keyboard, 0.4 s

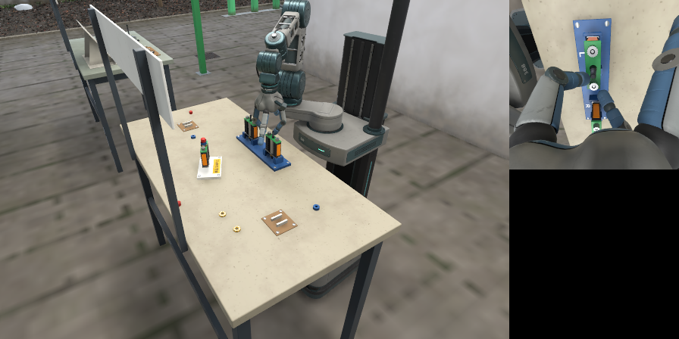R 42 604 1113, 0 100 0, -96 0 28, 24, tips 0 -22 158, 124 0 139, 0 21 158, -123 0 138. Base. Camera 732, -1 58 81, 100 2 0

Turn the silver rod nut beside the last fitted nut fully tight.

> d5 r18 s7 q14 x1
